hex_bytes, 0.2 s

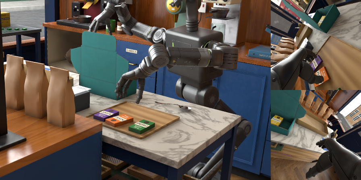R -172 379 2212, 0 100 0, -82 0 -58, 96, tips 15 -12 123, 21 106 124, 4 106 125, -13 107 122, -28 104 102. L 4 510 1510, -19 97 -17, 70 1 -72, 69, tips 15 -5 125, 21 -89 126, 4 -89 125, -13 -89 122, -28 -90 109. Base. Camera 603, 1 30 95, 100 -5 0

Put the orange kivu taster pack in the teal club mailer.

8008068028008008000008008008008008008008008008008008008008008008006A18658FE7FE7E082947D800800800800800800800800800800800800800800800800800800
